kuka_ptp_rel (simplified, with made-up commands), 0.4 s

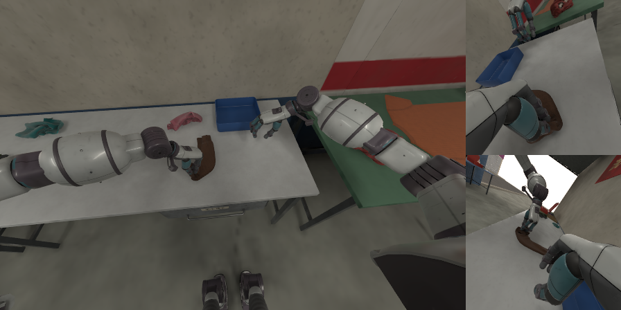R joints 60 51 -50 92 108 -63 -64, 667 -198 921, 2 25 -97, 10 96 25, 37, tips 22 29 153, 30 86 155, 6 87 154. L joints 80 56 -90 118 59 -52 15, 541 142 848, -11 14 -98, -60 78 18, 0, tips 21 -44 154, 30 -62 155, 7 -61 153. Torso joints 522. Base. Head -6 54. Camera 157 -7 1485, 58 -6 -81, -10 -100 0

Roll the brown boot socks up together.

R: PTP_REL {A1 0.13, A2 0.08, A3 0.06, A4 0.20, A5 -0.04, A6 0.00, A7 0.16}
R: GRIP(37.0)
L: PTP_REL {A1 2.66, A2 -2.13, A3 -1.44, A4 -0.93, A5 1.85, A6 -3.93, A7 0.70}
L: GRIP(0.1)
SET_torso({t1 -0.8})
